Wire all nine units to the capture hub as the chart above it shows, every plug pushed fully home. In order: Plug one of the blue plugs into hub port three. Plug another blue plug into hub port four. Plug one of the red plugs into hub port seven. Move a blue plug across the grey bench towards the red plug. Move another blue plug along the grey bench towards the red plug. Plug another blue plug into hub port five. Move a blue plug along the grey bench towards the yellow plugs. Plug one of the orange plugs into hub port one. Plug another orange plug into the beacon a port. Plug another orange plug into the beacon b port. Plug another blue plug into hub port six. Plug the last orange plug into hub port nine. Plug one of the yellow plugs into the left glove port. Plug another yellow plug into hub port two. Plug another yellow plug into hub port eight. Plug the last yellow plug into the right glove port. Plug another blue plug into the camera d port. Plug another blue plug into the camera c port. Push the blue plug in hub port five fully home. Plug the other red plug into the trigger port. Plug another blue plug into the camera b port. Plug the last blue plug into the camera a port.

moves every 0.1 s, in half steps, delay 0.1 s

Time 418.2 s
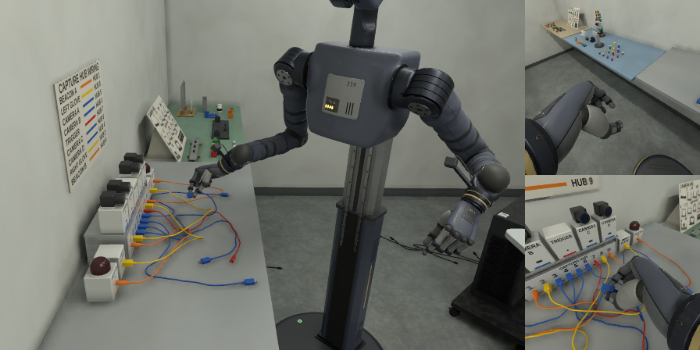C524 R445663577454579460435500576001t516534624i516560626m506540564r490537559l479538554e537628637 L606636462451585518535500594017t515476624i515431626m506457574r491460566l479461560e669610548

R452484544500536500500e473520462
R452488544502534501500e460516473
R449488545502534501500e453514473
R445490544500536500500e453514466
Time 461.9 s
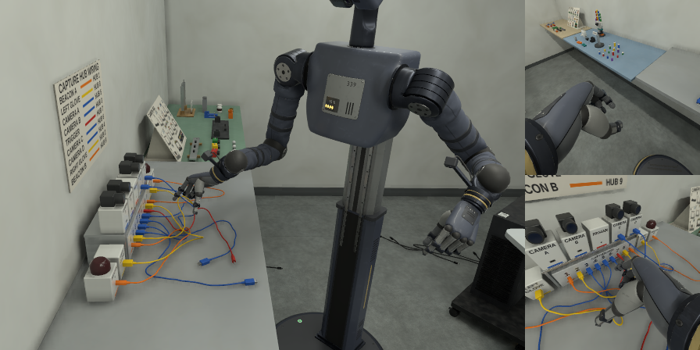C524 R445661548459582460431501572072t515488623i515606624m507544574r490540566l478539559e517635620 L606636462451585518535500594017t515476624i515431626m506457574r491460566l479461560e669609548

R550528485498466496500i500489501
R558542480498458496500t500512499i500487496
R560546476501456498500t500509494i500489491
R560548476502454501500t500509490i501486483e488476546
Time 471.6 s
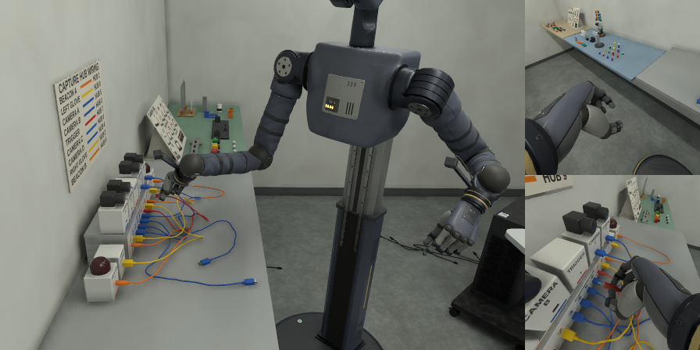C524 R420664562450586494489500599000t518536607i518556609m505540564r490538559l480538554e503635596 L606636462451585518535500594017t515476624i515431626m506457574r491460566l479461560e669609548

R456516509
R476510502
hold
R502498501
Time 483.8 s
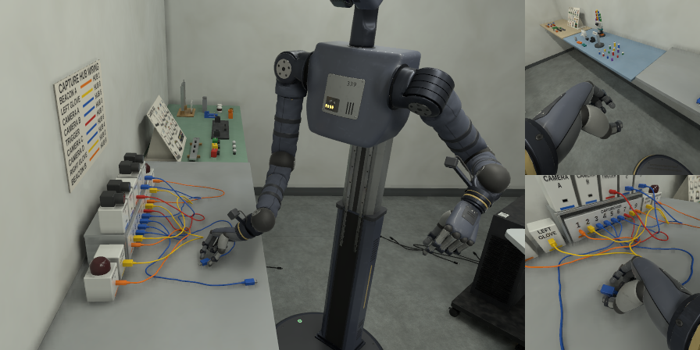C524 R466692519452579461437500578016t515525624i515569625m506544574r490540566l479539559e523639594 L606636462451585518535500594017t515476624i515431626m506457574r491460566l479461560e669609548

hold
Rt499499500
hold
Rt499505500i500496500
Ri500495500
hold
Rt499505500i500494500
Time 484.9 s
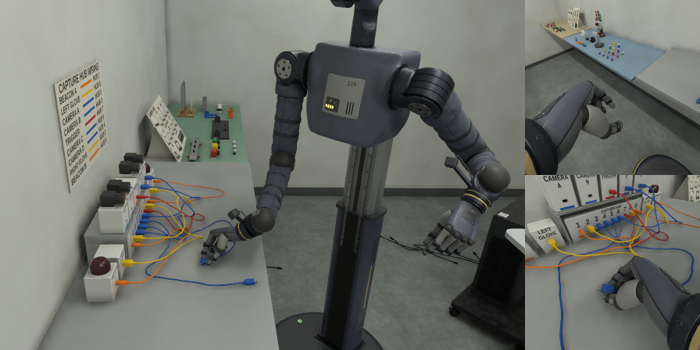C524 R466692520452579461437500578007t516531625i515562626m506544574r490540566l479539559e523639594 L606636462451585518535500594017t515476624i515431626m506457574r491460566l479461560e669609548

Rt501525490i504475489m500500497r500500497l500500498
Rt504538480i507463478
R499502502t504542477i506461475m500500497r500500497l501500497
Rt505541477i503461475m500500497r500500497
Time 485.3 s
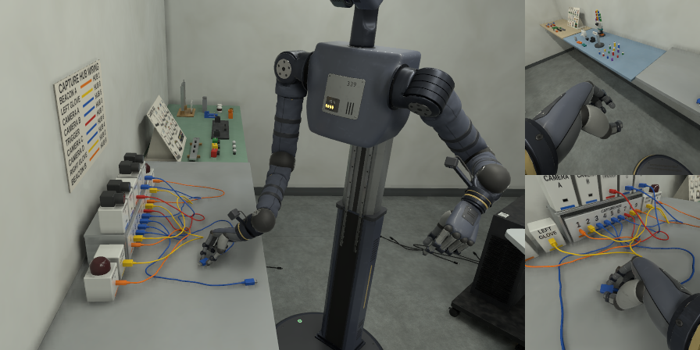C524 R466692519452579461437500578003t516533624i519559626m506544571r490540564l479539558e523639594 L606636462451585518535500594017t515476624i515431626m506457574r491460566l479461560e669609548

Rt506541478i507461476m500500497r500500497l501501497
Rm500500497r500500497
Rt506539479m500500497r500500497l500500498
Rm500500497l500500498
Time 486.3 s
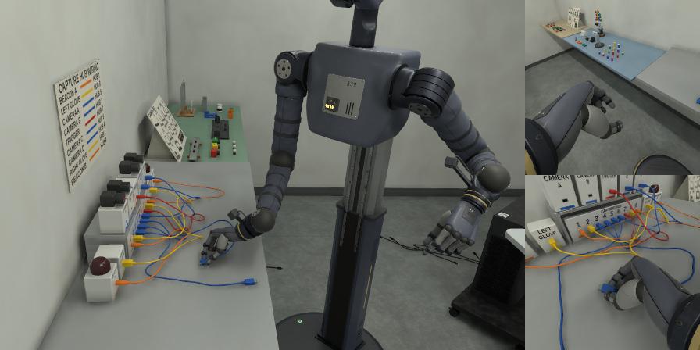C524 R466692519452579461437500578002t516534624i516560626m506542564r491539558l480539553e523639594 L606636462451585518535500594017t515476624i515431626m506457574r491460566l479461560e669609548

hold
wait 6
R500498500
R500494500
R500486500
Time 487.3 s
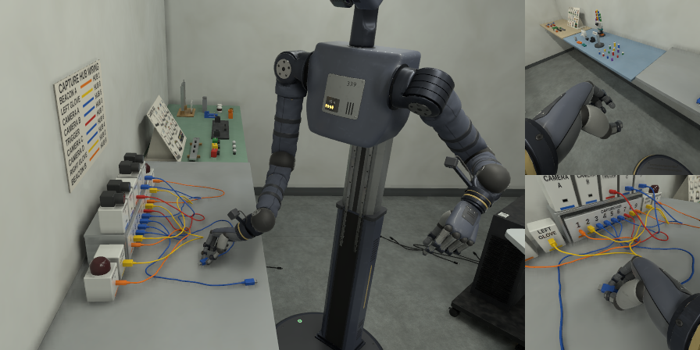C524 R466692519452579461437500578001t516534624i516560626m506540564r491538559l480538554e523639594 L606636462451585518535500594017t515476624i515431626m506457574r491460566l479461560e669609548

R499480502
R492468502
R481456505500504500500
R466448511497512498500
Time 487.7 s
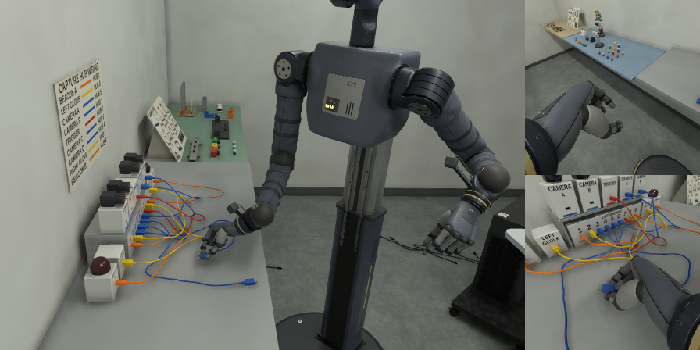C524 R465686520452579461437500578001t516534624i516560626m506540564r491538559l480538554e523639595 L606636462451585518535500594017t515476624i515431626m506457574r491460566l479461560e669609548

R452444516495518497500e478500494
R441442522496522500500e472498489
R434444527495526504500e473496482
R431450532497530510500e472494480
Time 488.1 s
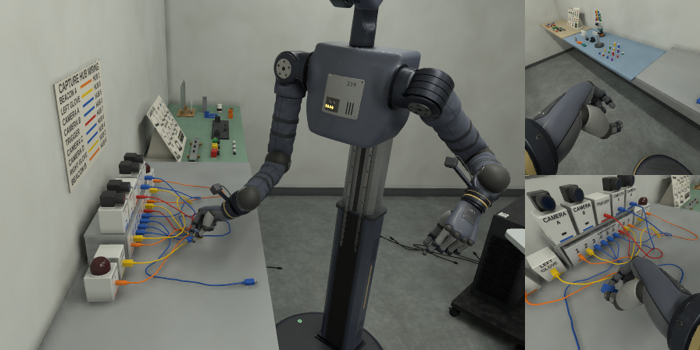C524 R453674524448578466449504586001t516534624i516560626m506540564r491538559l480538554e519639594 L606636462451585518535500594017t515476624i515431626m506457574r491460566l479461560e669610548

R430454534500530512500e468494475
R430458538504530509500e465492473
R428462542505532507500e460490473
R427470543504532500500e454488471
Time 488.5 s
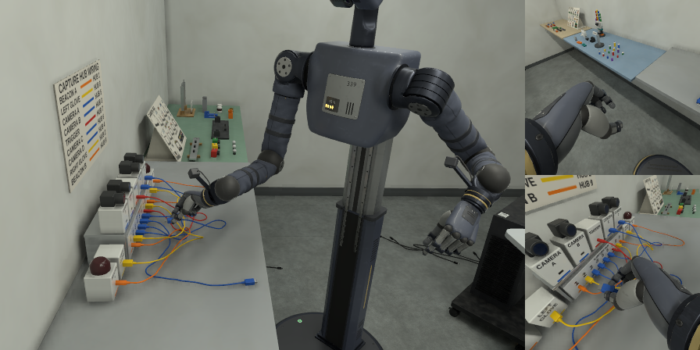C524 R437664533436574480470500596001t516534624i516560626m506540564r491538559l480538554e513637589 L606636462451585518535500594017t515476624i515431626m506457574r491460566l479461560e669609548

R427478543504528493500
R430488538501520489500
R436498530500514488500
R449508517
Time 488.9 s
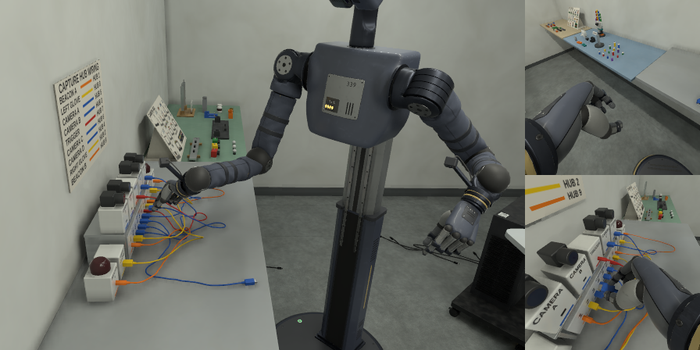C524 R421660542437578494489499599001t516534624i516560626m506540564r491538559l480538554e503634583 L606636462451585518535500594017t515476624i515431626m506457574r491460566l479461560e669610548

R459512507
R477508503500500500500
hold
hold
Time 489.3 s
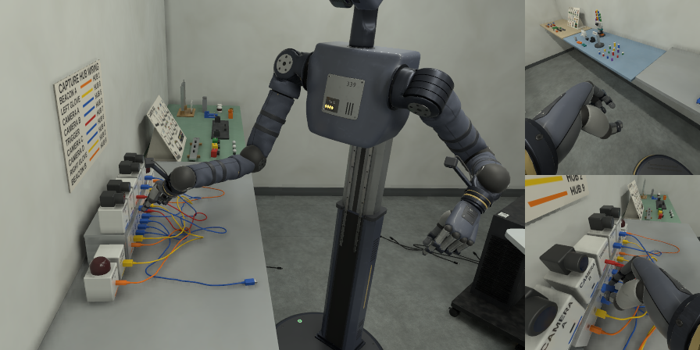C524 R414662544439579495491499600001t516534624i516560626m506540564r491538559l480538554e497632581 L606636462451585518535500594017t515476624i515431626m506457574r491460566l479461560e669610548

hold
hold
hold
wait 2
R491500495500504500500
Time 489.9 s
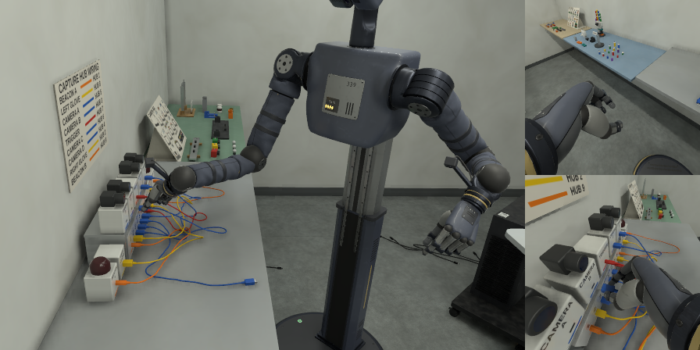C524 R414662544439579495491499600001t516534624i516560626m506540564r491538559l480538554e497632581 L606636462451585518535500594017t515476624i515431626m506457574r491460566l479461560e669610548

R485500494499506502500
R487500495
R489500499500502500500
R491498500
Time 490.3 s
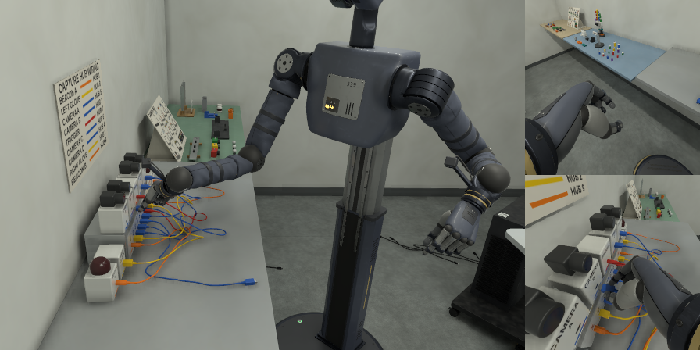C524 R411662543438578496493500600001t516534624i516560626m506540564r491538559l480538554e496631579 L606636462451585518535500594017t515476624i515431626m506457574r491460566l479461560e669610548

R491498500
R491500500
R489500499500502500500
R489500499
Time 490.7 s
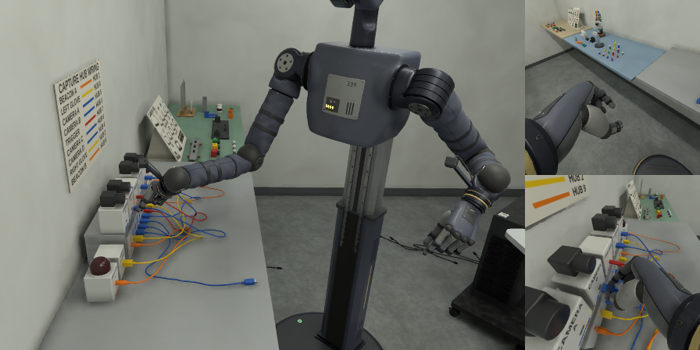C524 R410662543438579497494499600001t515535624i515560626m506540564r491538559l480538554e494630578 L606636462451585518535500594017t515476624i515431626m506457574r491460566l479461560e669610548

hold
hold
hold
R494502499
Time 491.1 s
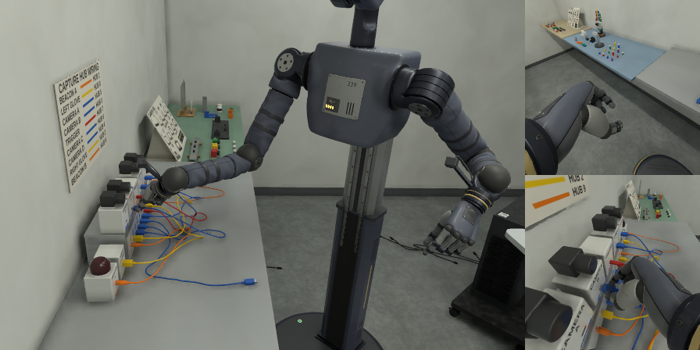C524 R410662543438579497495499600000t515535624i515561626m506540564r491538559l480538554e494629577 L606636462451585518535500594017t515476624i515431626m506457574r491460566l479461560e669610548

R492502498
R490502494500506500500
R484502491499510502500
R483500490499510502500
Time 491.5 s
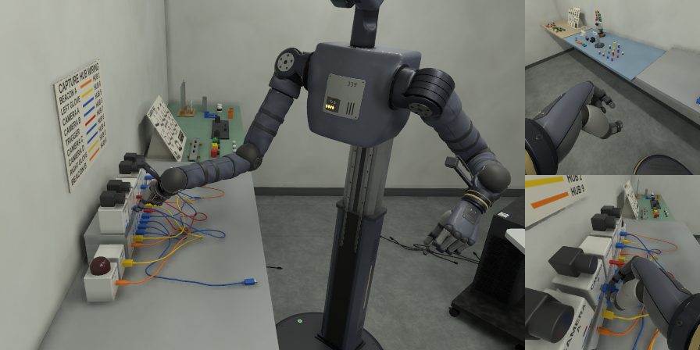C524 R409662542438579499498499600000t514535623i515561626m506540564r491538559l480538554e493629576 L606636462451585518535500594017t515476624i515431626m506457574r491460566l479461560e669610548

R483500490500508500500
R482502492
R481502494
R484500496499500502500
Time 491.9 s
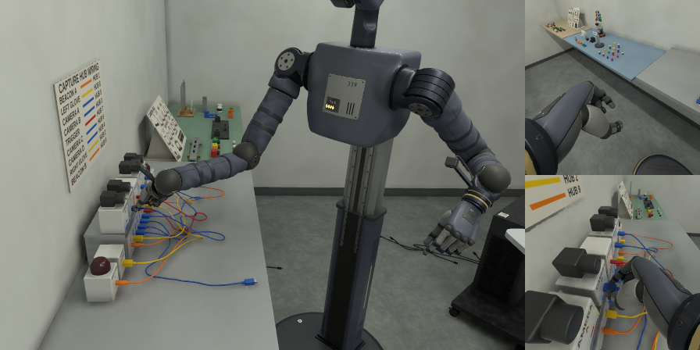C524 R408662541439579503503499600000t513538622i515564626m506540564r491538559l480538554e491626572 L606636462451585518535500594017t515476624i515431626m506457574r491460566l479461560e669610548

R484502496
hold
hold
R494502499499496502500t507527486i507464484l499500500
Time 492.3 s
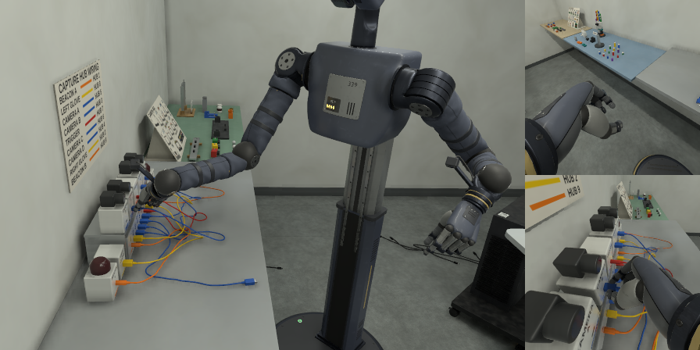C524 R408662541438579503504499600000t512539622i515565626m506540564r491538559l480538554e491626571 L607636462451585518535500594017t515476624i515431626m506457574r491460566l479461560e669610548

R502502501499494502500t502510497i502487497l499500500
R502500501t499500500i500501500l501500500
R500500500498496499500t499499500i500503500l501500500
R499502502500494500500t500498499i500504499
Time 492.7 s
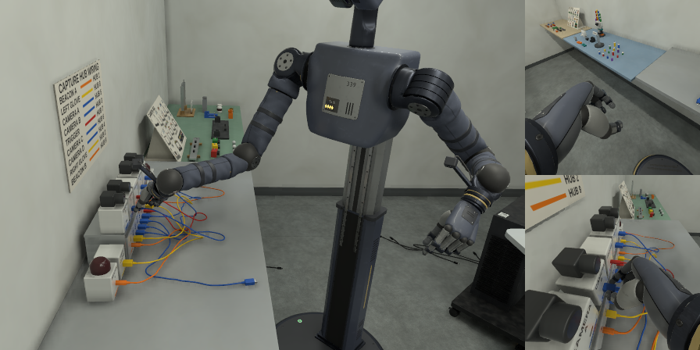C524 R408661541438578501502499600001t513537623i515566627m506540564r491538559l479538554e492627573 L606636462451585518535500594017t515476624i515431626m506457574r491460566l479461560e669610548

R501502503500492500500t500497499i500503499
R501500505500492500500t501492501m500501505r500501503l500500502
R501498505500494500500t501492502i500499500m501502507l500501504
R502492504500496500500t502494502i500497500r500502506
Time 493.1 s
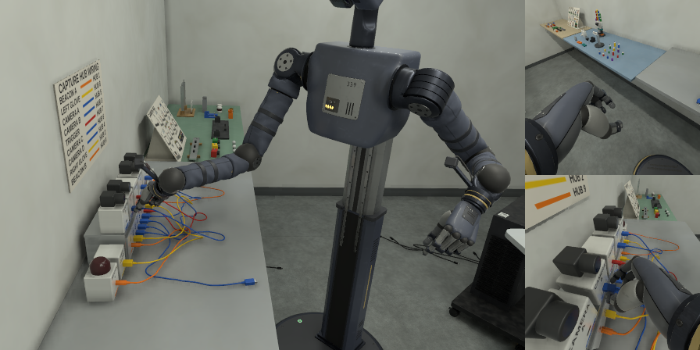C524 R408662542438578498496499600008t513532623i515570626m506540566r491538560l479538555e493628575 L606636462451585518535500594017t515476624i515431626m506457574r491460566l479461560e669610548

R504484500
R513470501m500500502l500500501e499502509
R524460502m500500502l500500501e504504514
R536454505r499500501l500500501
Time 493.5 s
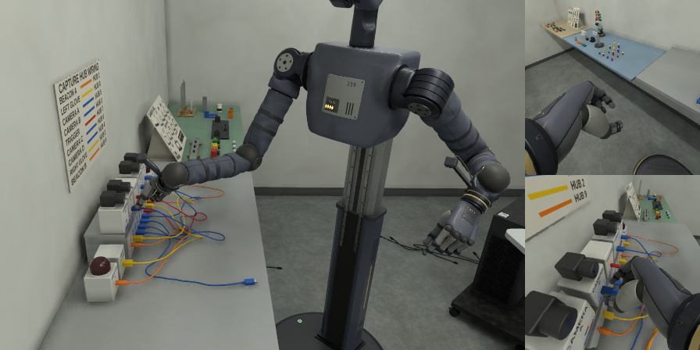C524 R410657542438578497495500600012t515527624i515567626m507541571r491540565l479538558e494629577 L606636462451585518535500594017t515476624i515431626m506457574r491460566l479461560e669610548

R545456505m500501501
R531472502m500501501l500501501
hold
Rm500501501
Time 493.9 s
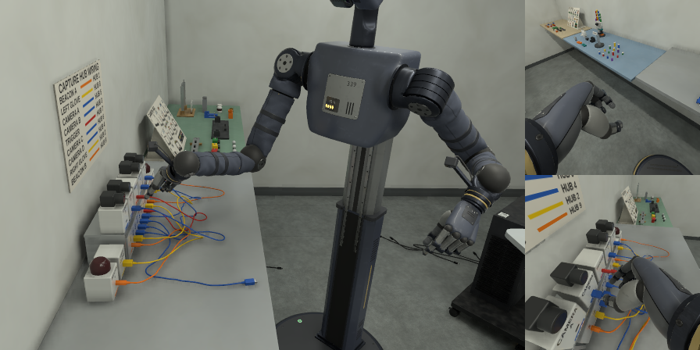C524 R418649543438578497495500600012t515527624i515567626m507542572r490540566l479539559e497631580 L606636462451585518535500594017t515476624i515431626m506457574r491460566l479461560e669609548

R497500501
Rm499501501
R502498501500498500500t500497500i500502500m499501501
R514496496500490500500
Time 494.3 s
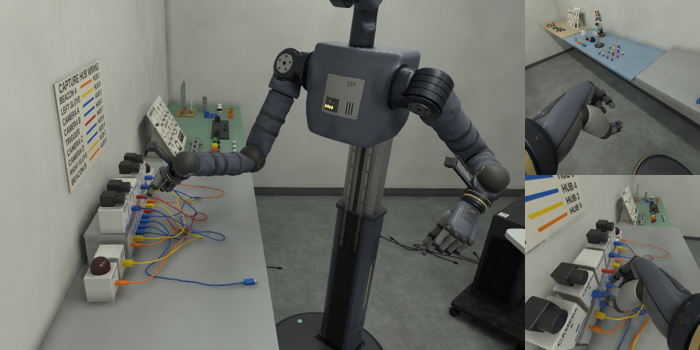C524 R417649543438578497495499600013t515527624i515567626m506543573r490540566l479539559e497631580 L606636462451585518535500594017t515476624i515431626m506457574r491460566l479461560e669609548

R523494492501480498500
R521498491502468497500
R515504490502458497500
R515508490502452497500e507510564
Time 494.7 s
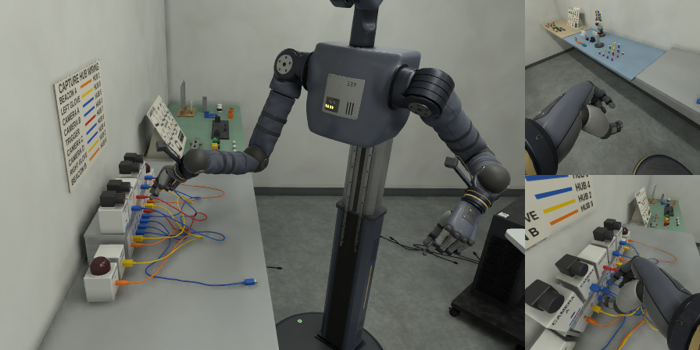C524 R422649541441580486476499597017t515524624i515569626m506543574r490540566l479539559e499633585 L606636462451585518535500594017t515476624i515431626m506457574r491460566l479461560e669609548

R516510488502450497500e504506569
R518512485501450498500e505504567
R519514483501450498500e504500565
R522514482502450497500e502494565
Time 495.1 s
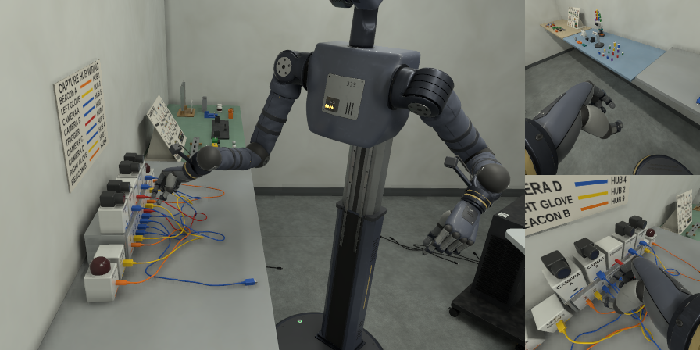C524 R426651537452581467441498581017t515524624i515569626m506543574r490540566l479539559e501635599 L606636462451585518535500594017t515476624i515431626m506457574r491460566l479461560e669610548

R522514482502450497500e497490565
R523516483499450497500e494488563
R527518481499450497500e489484560
R528518479499452497500e483480557
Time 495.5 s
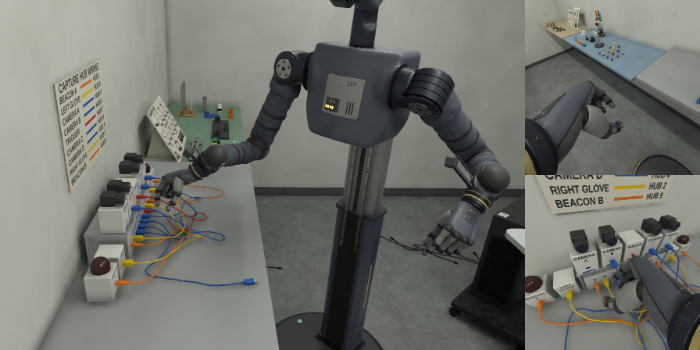C524 R432655532469582452415499553017t515524624i515569626m506543574r490540566l479539559e500633613 L606636462451585518535500594017t515476624i515431626m506457574r491460566l479461560e669609548

R528518479500452496500
R529516477500450496500
R530518476500450496500
R530518476500450496500
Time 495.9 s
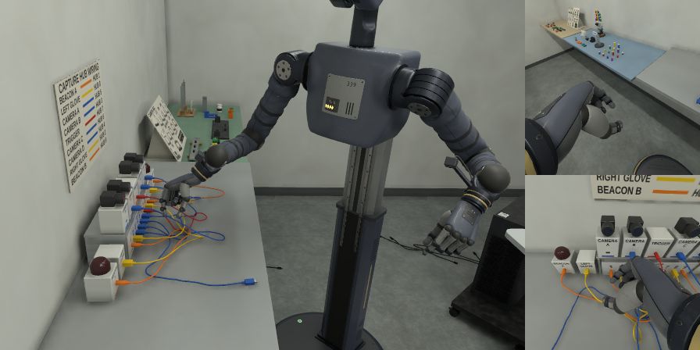C524 R439659527491583445402501517017t515524624i515569626m506543574r490540566l479539559e496628624 L606636462451585518535500594017t515476624i515431626m506457574r491460566l479461560e669610548

R533520475500450496500e456464528
R535520471499450497500e451462521
R535518471499450497500
R535518471502450497500
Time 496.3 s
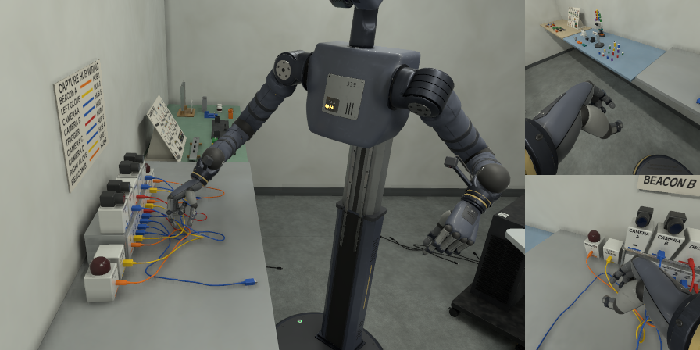C524 R448663521515583447402504479017t515524624i515569626m506543574r490540566l479539559e487621630 L606636462451585518535500594017t515476624i515431626m506457574r491460566l479461560e669610548

R537520471502450497500
R538520469500450496500
R538518469500450496500
R539518467502452497500
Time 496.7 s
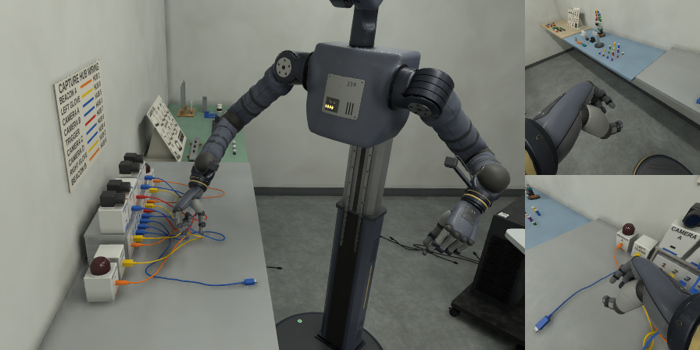C524 R458668515536583457418507444017t515524624i515569626m506543574r490540566l479539559e476613629 L606636462451585518535500594017t515476624i515431626m506457574r491460566l479461560e669610548

R539518467501452498500
R538518466499452497500
R538518466499452497500
R538516466499452497500
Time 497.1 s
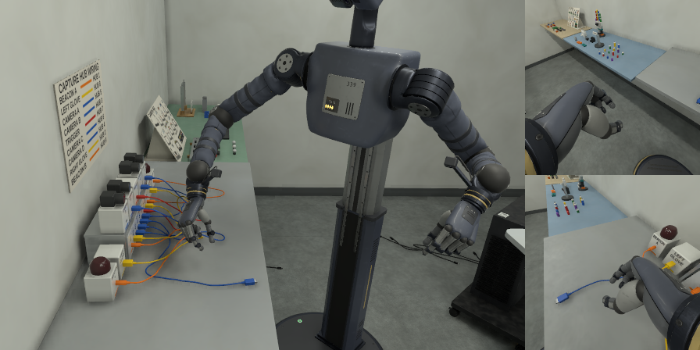C524 R467672509550582474443508418017t515524624i515569626m506543574r490540566l479539559e466608619 L606636462451585518535500594017t515476624i515431626m506457574r491460566l479461560e669610548

R538514466498454499500
R539516467498452499500
R542516467497450498500
R540516466495450497500
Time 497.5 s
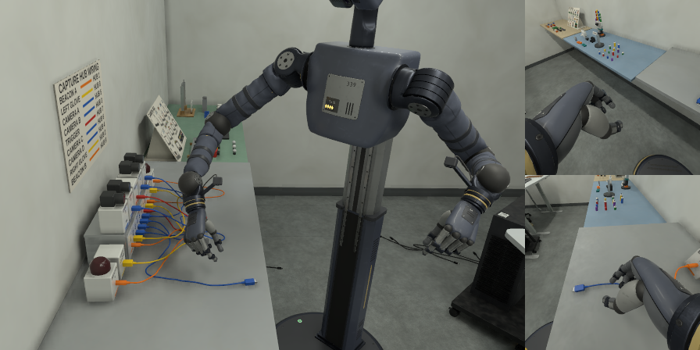C524 R476676502558581493477508403017t515524624i515569626m506543574r490540566l479539559e465610606 L606636462451586518535500594017t515476624i515431626m506457574r491460566l479461560e669610548

R536516465495452497500
R532514468493454496500
R529514473491456495500
R527520476493468496500
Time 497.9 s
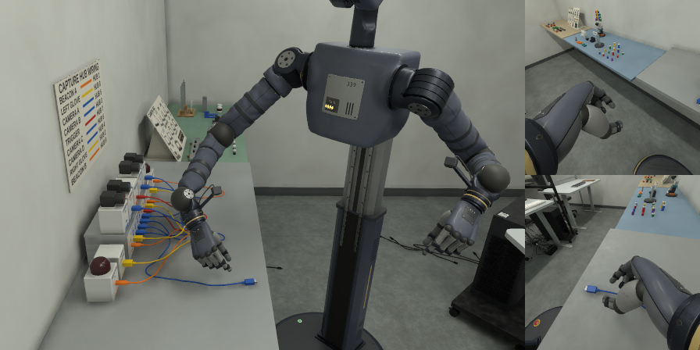C524 R484679495560579511513503401017t515524624i515569626m506543574r490540566l479539559e469614588 L606636462451586518535500594017t515476624i515431626m506457574r491460566l479461560e669610548

R525524480497480498500
R515516490498490499500
R504504498
hold
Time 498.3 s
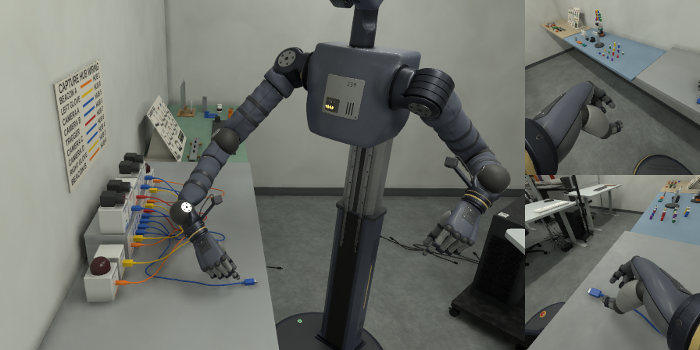C524 R489683492560579517527500404017t515524624i515569626m506543574r490540566l479539559e474616576 L606636462451585518535500594017t515476624i515431626m506457574r491460566l479461560e669610548

hold
hold
hold
R513504505501502503500
